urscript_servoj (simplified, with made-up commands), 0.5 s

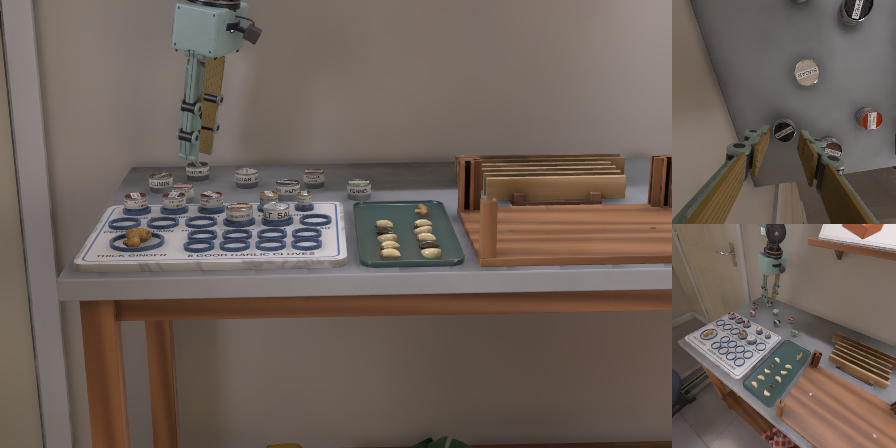R joints 38 59 74 12 51 64, 804 -533 64, 6 16 -98, -94 34 0, 46. Torso joints 165. Camera -1025 -741 472, 96 -1 -29, -2 -100 -1
servoj([0.6624, 1.0352, 1.2877, 0.2165, 0.8836, 1.1156])
rq_move(188)
set_torso([0.165])

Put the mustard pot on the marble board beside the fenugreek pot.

servoj([0.6632, 1.0648, 1.2852, 0.2217, 0.8565, 1.1069])
